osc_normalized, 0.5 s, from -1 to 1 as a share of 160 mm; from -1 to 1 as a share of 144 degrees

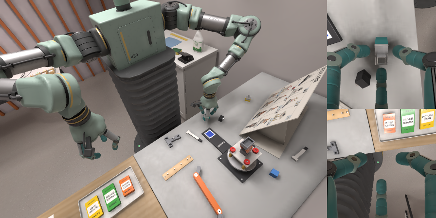R 395 -331 314, 0 0 -100, -64 -77 0, 50, tips 0 -33 146, 29 16 147, -28 16 146. L 358 198 41, 0 0 -100, -98 -21 0, 39, tips 0 28 147, 24 -14 146, -24 -14 146. Base. Camera 742 -256 725, -63 30 -72, 55 82 -14

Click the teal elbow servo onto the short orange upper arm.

[0.000, 0.000, 0.000, 0.000, 0.000, 0.000, 0.30, 0.000, 0.000, 0.000, 0.000, 0.000, 0.000, 0.000, 0.000, 0.000, 0.000, 0.002, -0.032, -0.002, -0.001, -0.003, 0.69, 0.000, -0.052, 0.000, -0.039, 0.020, 0.000, 0.039, 0.022, 0.000, 0.000, 0.000, 0.000]
